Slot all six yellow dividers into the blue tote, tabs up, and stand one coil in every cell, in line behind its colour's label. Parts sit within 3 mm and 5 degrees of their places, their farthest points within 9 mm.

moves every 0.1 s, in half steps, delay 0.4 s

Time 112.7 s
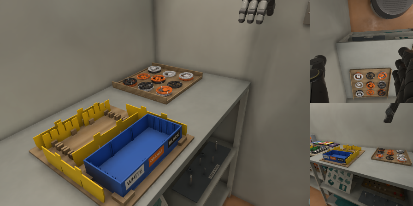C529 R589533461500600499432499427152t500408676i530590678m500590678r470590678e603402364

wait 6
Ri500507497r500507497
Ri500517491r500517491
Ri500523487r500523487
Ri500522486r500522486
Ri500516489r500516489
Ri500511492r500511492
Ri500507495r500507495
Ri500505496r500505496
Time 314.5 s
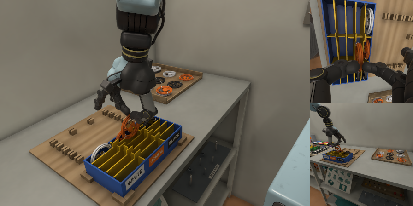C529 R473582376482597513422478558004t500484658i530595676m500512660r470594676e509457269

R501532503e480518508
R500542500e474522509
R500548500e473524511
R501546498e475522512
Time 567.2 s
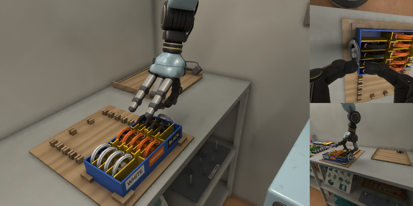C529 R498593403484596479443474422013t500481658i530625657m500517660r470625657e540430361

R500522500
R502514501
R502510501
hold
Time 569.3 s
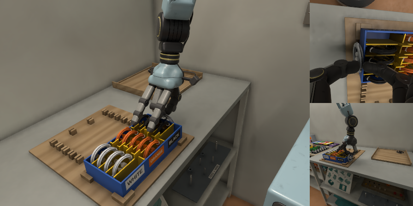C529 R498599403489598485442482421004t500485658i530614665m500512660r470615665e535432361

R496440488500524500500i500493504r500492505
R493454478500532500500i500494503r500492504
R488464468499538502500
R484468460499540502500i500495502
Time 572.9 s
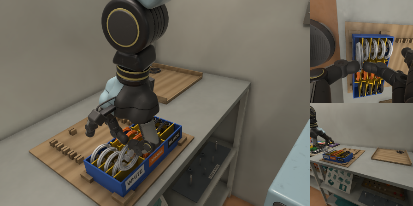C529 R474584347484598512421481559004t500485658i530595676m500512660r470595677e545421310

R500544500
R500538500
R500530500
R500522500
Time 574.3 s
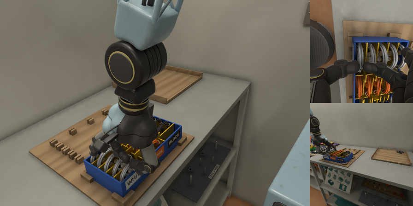C529 R474599348484598512421480559004t500485658i530595676m500513660r470595677e530428314

R503458541498514503500t500497500i500518490m500503500r500517491
R506464575497524505500i500520488m500504500r500521487
R505476601495530507500i500518488m500503500r500519487e508494537
R508486611497526505500i500513490r500513490e496502544
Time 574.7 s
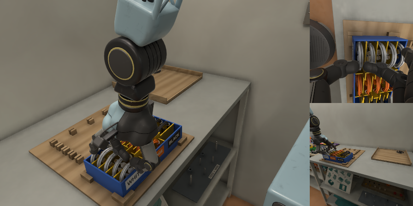C529 R474595349484598511422481560007t500483658i530596675m500513660r470596676e534426314

R508492611498522503500i500509493r500509492e491506552
R507496612499518504500i500506495r500506495e489508558
R508500611499516504500
R509500613499516504500
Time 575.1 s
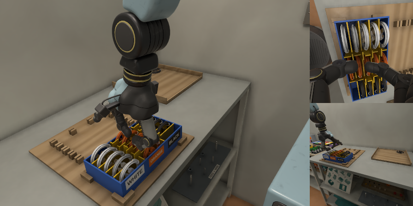C529 R475590366483598511435480573012t500481658i530618662m500517660r470618662e537424321

R508502618498516503500
R509504621498514503500
R507506619499514504500
R508506618499514504500
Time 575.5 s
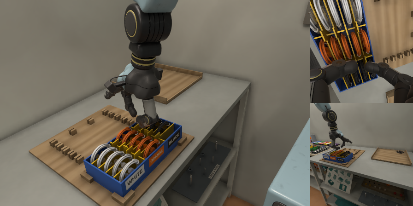C529 R477589389481598512445480581012t500481658i530624657m500517660r470625657e534426333

R508506618499514504500
R509506621499514504500
R508506618501514503500e479532561
R508508618501512503500e478536560
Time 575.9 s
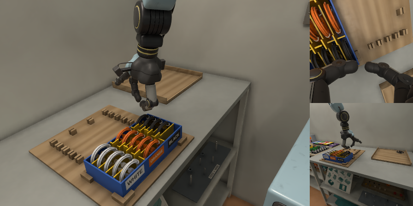C529 R478591413480597512454480586012t500481658i530624657m500517660r470624657e531430348

R507510617499512504500
R509510621499512504500
R509510621499514504500
R507510617501514503500
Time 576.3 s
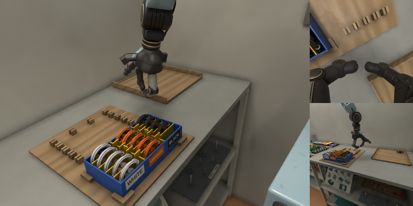C529 R480592437480597513462480590012t500481658i530624657m500517660r470624657e527437361

R507510617501512503500
R508510618499512504500
R510512619499514504500
R508514618499514504500e489560565
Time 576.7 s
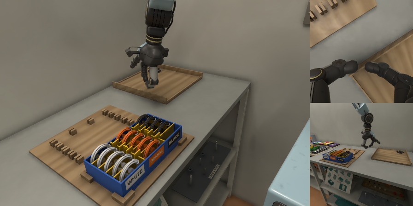C529 R481594461479597513471481594012t500481658i530624657m500517660r470624657e524446375

R507514617501514506500e489564565
R507516617501514506500e495566567
R508516618499514504500
R508516618499516504500
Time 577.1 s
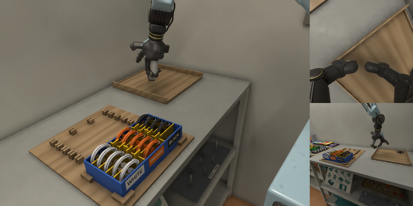C529 R483597485478597513480482596012t500481658i530624657m500517660r470624657e522457389

R505516618501516506500
R507518617501518506500
R507520617501520506500
R507522612500522507500
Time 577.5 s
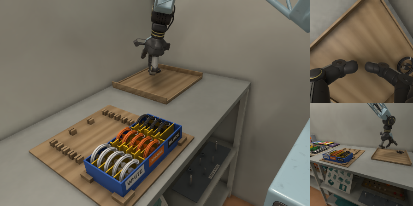C529 R484600509478596514490484598012t500481658i530624657m500517660r470624657e521472403

R506520599500520507500
R505514574501514506500
R500508546501508503500
R498502520502504501500
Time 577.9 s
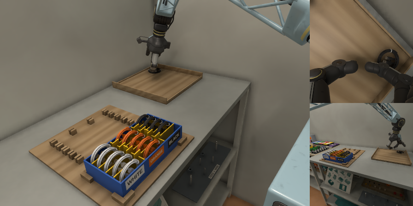C529 R486604532477596516504485599012t500481658i530624657m500517660r470624657e524491417

hold
hold
R498498499502500501500
hold
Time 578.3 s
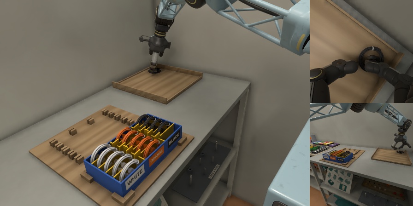C529 R486607543476596516511486598012t500481658i530624657m500517660r470624657e528504425

hold
R500504500
R500512500
R502528501500502500500
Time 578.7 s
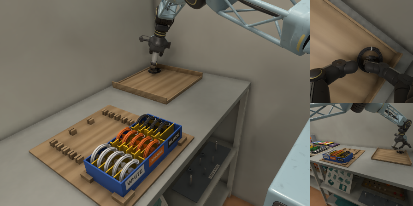C529 R486607543476595517511485598012t500481658i530624657m500517660r470624657e528503424

R502538501
R502540501502502501500
R500536500
R500528500
R500518500
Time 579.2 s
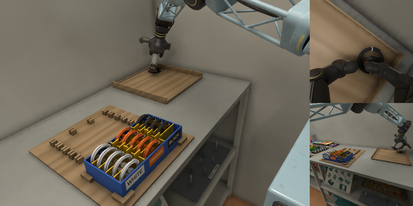C529 R486610544476595518512485598012t500481658i530624657m500517660r470624657e527506425

R502508501e494508498
hold
Rm500501502
hold
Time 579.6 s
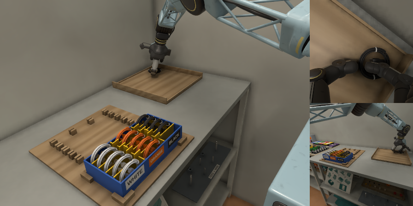C529 R486617544476595518513484598012t500481658i530624657m500516659r470624657e527508426

Rm500502503
Rt500502500m500500502
Rt500505500m500497502
hold
Rt500505500m500497501
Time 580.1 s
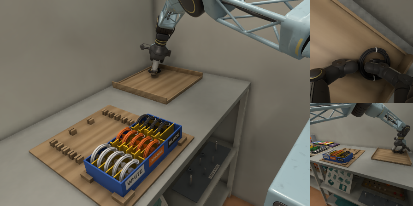C529 R487617544476595519513484598011t500481658i530624657m500516659r470624657e527509426

Rt500499500m500496501
Rt500501499m500498500
Rt500503497i500495504m500494497r500495504
Rt500507496i500493506m500491495r500493506
Ri500492506r500493506
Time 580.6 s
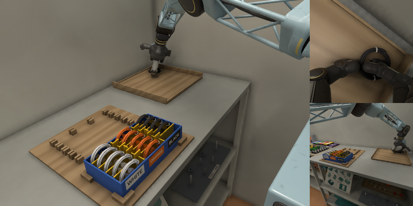C529 R487617544476595519513484598006t500484658i530624657m500512659r470624657e527509425

R500500500t500507496i500492506m500490495r500492506
R499488497i500492506r500492506
R501466491i500492505r500492506
R503444478t500505497i500492505m500494497r500492505
R507436451t500503498i500492505m500496498r500492505
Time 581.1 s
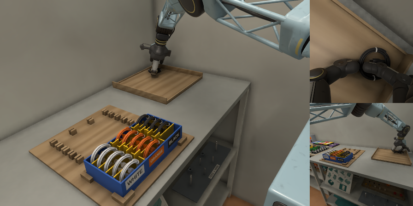C529 R487617544476595519513484598005t500484658i530616664m500513659r470617664e527509425

R509444424i500492505r500494504
R511462403498498499500i500492505r500493504
R514486393t500504498i500492504m500495497
R515518394t500505498m500494497r500498501
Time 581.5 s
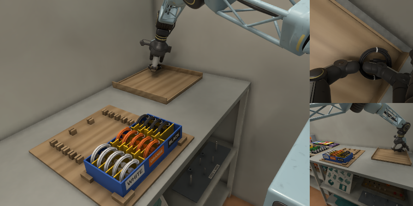C529 R487608539475595519513484598005t500484658i530607670m500513659r470607670e526498421

R512538401t500505497m500492496r500498501e486450456
R510556426t500506497i500497501m500491496r500497501
R506560456m500490494r500497501
R504550483t500507496m500489494r500497501
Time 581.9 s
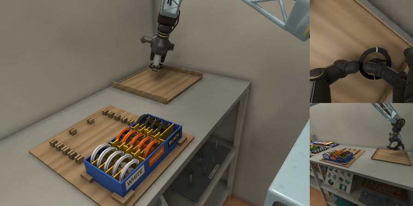C529 R490605519475595519512484598005t500484658i530597675m500513659r470601674e524477409

R501530496t500505497m500493496r500497501
R498514499t500504498m500494497r500497501
R501510498t500502499m500497498r500498501
R501510498498500499500t500501500m500498499r500501500
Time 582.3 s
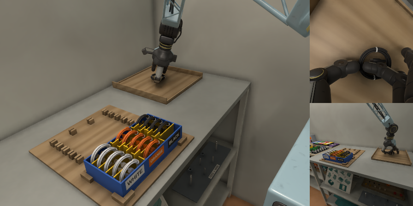C529 R491616509476595518512484598005t500484658i530595676m500513660r470597675e523476407

Rt500499500m500500501
hold
Rt500498500m500501500
Rt500498500
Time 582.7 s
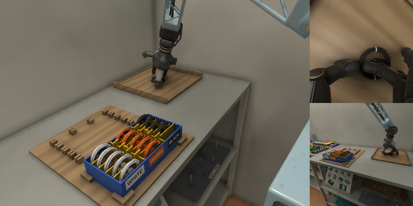C529 R491617509476595518512484598005t500485658i530595676m500513659r470597675e522477408

Rt500497500m500503501
Rm500504501r500499500
R500504500t500498500m500504502
R502496501
R502484501498498499500r500498501
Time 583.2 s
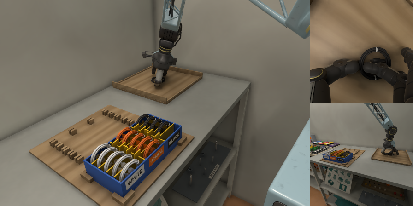C529 R491617508476595518512484598008t500482658i530595676m500514658r470598675e522477407

R502476501501492496500r500498501
R502472501504486491500i500513494m500500501r500511494
R505480503507478483500i500517491m500499500r500519489
R508486503510470478500i500520488r500520488
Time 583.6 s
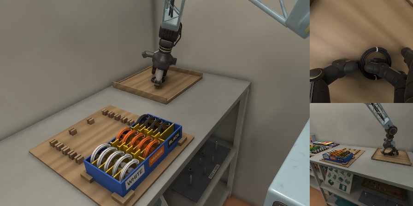C529 R492615508477596518511484598013t500481658i530595676m500518660r470597675e522476407

R508492503512468476500i500516489r500516489
R508492503512468476500i500514490r500510492
R507494505511468474500i500509493r500506494
R507494505511468474500i500505496
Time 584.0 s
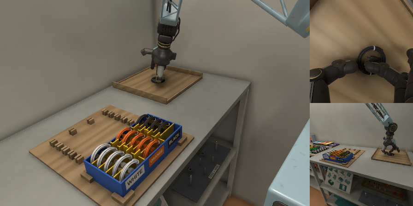C529 R493612509484597519495480598013t500481658i530610668m500517660r470613666e519475404

R508494503510468475500r500505496
R510492502512468476500r500505496
R508494503512468476500i500501499
R508494503513468475500r500503497
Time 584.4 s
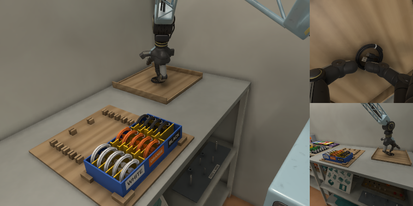C529 R494610510495597524469475592013t500481658i530623658m500517660r470620661e514476400

R508494503511468474500
R509494501512468476500e469508471
R508494503512470476500e472506471
R509496501510472478500e474506475
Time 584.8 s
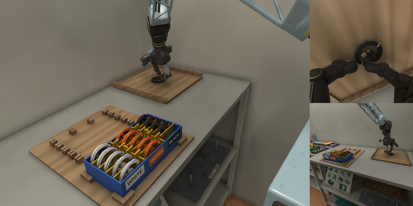C529 R496609511504595532445476580013t500481658i530624657m500517660r470624658e510476396

R506496502507480483500e481504482
R504498501505488489500
R502498501503494495500
hold
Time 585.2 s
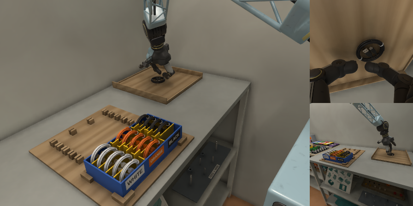C529 R498608512511591540426481564013t500481658i530625657m500517660r470625657e505477391

hold
hold
R500502500
R502508501494498501500
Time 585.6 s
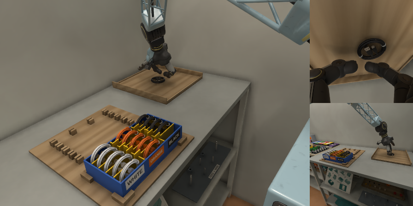C529 R499607512513589543421483559013t500481658i530625657m500517660r470625657e503477389

R502516504489496502500
R504526508482492505500
R503534507481490506500
R504534505484492506500
R501530503489496505500
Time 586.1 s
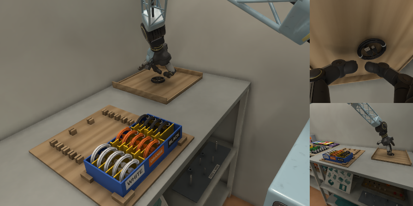C529 R499608512512590541421484559013t500481658i530625657m500517660r470625657e505477392

R499522502
R502514501
hold
R501508498m500501501
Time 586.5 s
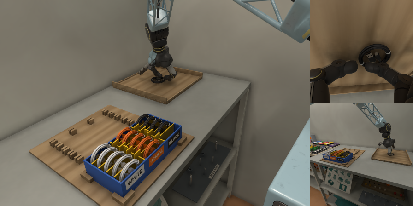C529 R499615513508595531418488556013t500481658i530625657m500517660r470625657e512480401

Rm500501502
hold
Rm500502503
Rt500504500m500499502
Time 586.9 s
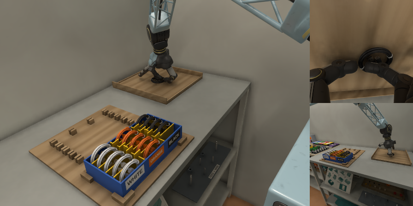C529 R499617513506595531418488556012t500481658i530625657m500516659r470625657e513480402

Rt500505500m500497502
Rt500505500
Rt500499500m500496501
Rt500499500m500496501
Rt500501499m500499500
Rt500505498i500497503m500497499r500495504
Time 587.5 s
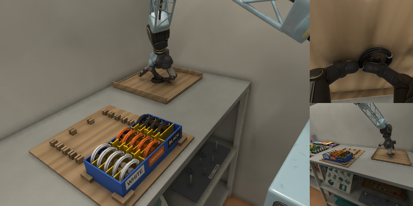C529 R499617513506595531418487556007t500483658i530625657m500514659r470625657e513480402

Rt500507496i500493506m500493496r500493506
R503502499t500508496i500493506m500491496r500493506
R504492498i500492506r500492506
R507478490493500503500i500492506r500492506
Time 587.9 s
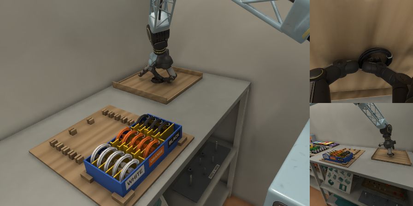C529 R499617513506595531418488556006t500483658i530624657m500512659r470624657e513480402

R506462477483498510500i500492506m500490495r500492506
R509454462476500517500t500508496i500492505m500489494r500492505
R510454446470500523500i500492505m500488494r500492505
R510456426467500523500i500493505r500492505
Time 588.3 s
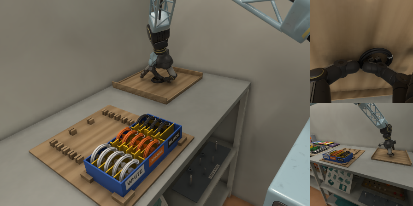C529 R499615512506595529418488556005t500484658i530615665m500513660r470614665e514479402

R510458412467500523500t500507496i500492505m500488493r500492505
R511464400468500522500i500495503r500492504e565446494
R512470391468500522500i500501499r500495502e560450491
R513478387469498520500i500501499r500497501
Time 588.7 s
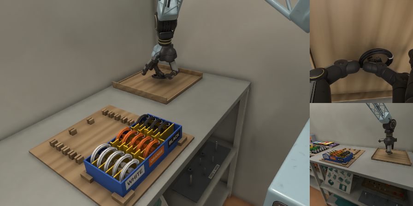C529 R501607502493599511419488558005t500485658i530606671m500513660r470605671e528467405

R513480387472500519500i500499500r500497501
R511484386473500518500
R509486385473500518500i500497501
R509492385473498518500i500496502
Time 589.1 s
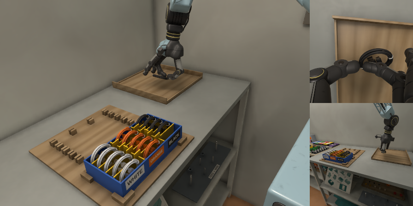C529 R503600480479597492421488560005t500485658i530603673m500513660r470598675e540456402

R509494385473498518500
R511496383473500518500i500496502
R509498382473500518500e533486498
R508502384471500517500
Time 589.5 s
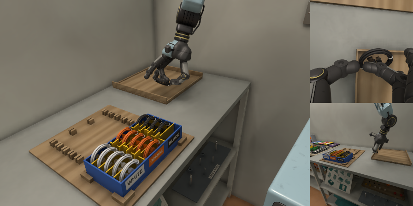C529 R505598457468591476422489562005t500485658i530599674m500513660r470595676e551448400

R505508384470498518500
R507514388469500520500
R507518392468500522500
R502522402467500523500
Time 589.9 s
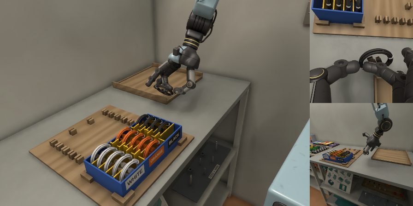C529 R506597434457582461423490563005t500485658i530596676m500513660r470595676e558445399

R499530414467498523500
R498534433468500522500
R498536450473500518500
R497532469482500512500e501558547
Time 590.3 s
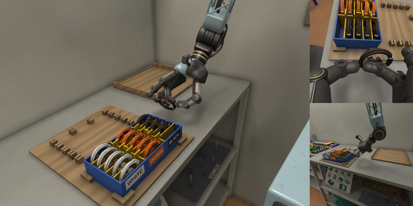C529 R507600412447565446424493565005t500485658i530595676m500513660r470595676e563449406

R500526486
R499516494
hold
hold
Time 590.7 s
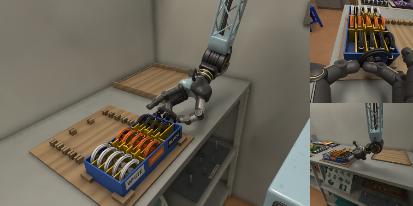C529 R506606401440548436425495566005t500485658i530595676m500513660r470595676e566462418

R500500500
hold
Ri500499500m500487492
R500502500
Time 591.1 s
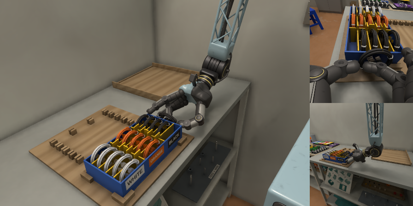C529 R506608400440547435425495566005t500485658i530595676m500513660r470595676e566464419

R500504500
R500508500
R500510500t500505497m500490494
Rt500502499i500499500m500497498
Rt500499500i500499501m500501500
Ri500499501
Rt500498500m500502500
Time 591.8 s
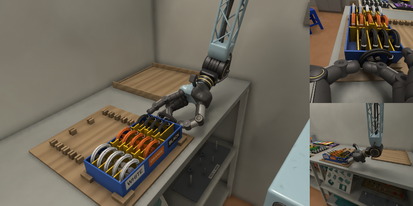C529 R506609400440547435425494566005t500485658i530596676m500513660r470595676e566465420

Rm500502500
Rt500498500m500502500
Ri500498501
Rt500498500m500501500
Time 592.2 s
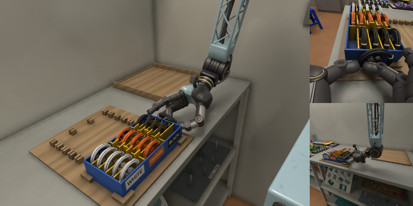C529 R506609401439547436425494566006t500484658i530597675m500513660r470595676e566465420

R499502497t500498500i500497501m500502500
R502502497t500498500
R508500503
R512498511503494499500i500496501
R512494518509488501500
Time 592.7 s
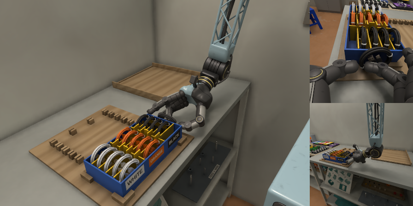C529 R506609401439547436425494566011t500481658i530597675m500516660r470595676e566465420

R509490516512482504500i500508496r500508496
R502484511518478505500i500516492r500516491
R499480509524472507500i500522488r500517490
R495478507527470507500i500517489r500516490
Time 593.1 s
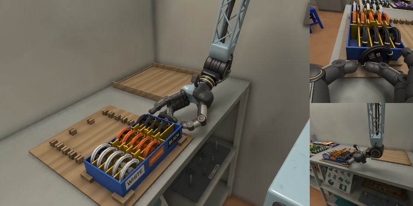C529 R508609403442548435423492563013t500480658i530593676m500517660r470595676e566465420

R495478504527468507500i500514490r500513491
R492478504527468507500i500510492r500510492
R492478504527468507500t500501500i500507494r500508494
R491480503526470508500i500504497
